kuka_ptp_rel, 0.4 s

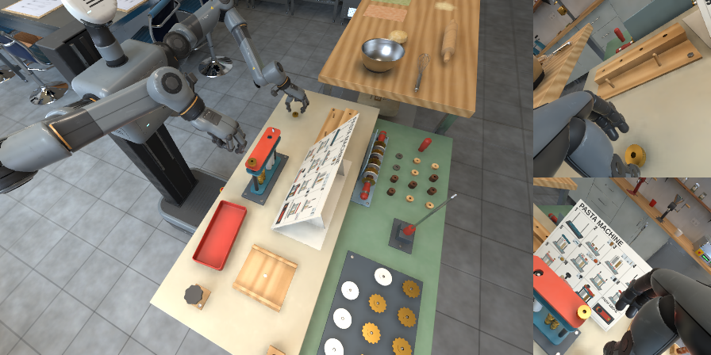R joints 113 82 -86 134 86 -69 71, 504 -99 332, -1 0 -100, 99 16 -1, 43, tips 17 17 124, 26 76 125, 6 77 125, -13 40 67. L joints 46 100 -79 121 35 -44 89, 526 412 45, 0 0 -100, -93 -38 0, 43, tips 17 -17 123, 26 -77 125, 6 -76 124, -13 -40 66. Torso joints 609. Base. Camera 816 -445 857, -27 46 -85, 90 43 -5

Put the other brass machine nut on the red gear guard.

R: PTP_REL {A1 -0.02, A2 0.06, A3 0.00, A4 0.04, A5 0.00, A6 0.02, A7 -0.02}
R: GRIP(42.7)
L: PTP_REL {A1 -1.96, A2 -2.19, A3 -0.50, A4 -2.08, A5 -3.42, A6 0.95, A7 2.16}
L: GRIP(32.0)
L: SET_thumb({thumb_x -0.1, thumb_y -5.4, thumb_z 0.0})
L: SET_index({index_x -1.4, index_y 6.6, index_z 0.0})
L: SET_middle({middle_x 0.0, middle_y 5.6, middle_z 0.2})
